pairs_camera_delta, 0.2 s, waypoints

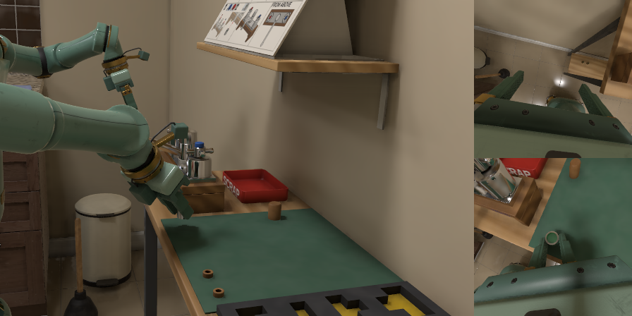R -104 94 977, 38 63 68, 76 20 -62, 24. L -290 -131 1491, 29 90 34, 29 25 -92, 110. Base. Camera 385, 4 -97 -25

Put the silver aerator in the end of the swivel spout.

R: position x=+1 y=-12 z=-3 rotation rx=-0.5 ry=+0.0 rz=+0.1 grip=-24 | L: position x=+1 y=+0 z=+0 | base forward=+0 left=+1 turn_left=+0.0
